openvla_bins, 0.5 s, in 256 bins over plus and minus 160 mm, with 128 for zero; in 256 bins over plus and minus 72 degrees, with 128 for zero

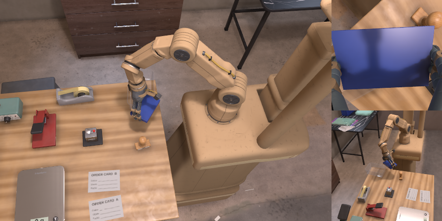R -83 -14 1116, 12 59 80, -45 75 -49, 105, tips 0 -64 121, 10 55 123, -10 55 123. Camera 1863, 8 -47 -88

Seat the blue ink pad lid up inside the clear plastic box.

118 57 188 131 112 96 216 128 128 128 128 128 128 128 128 128
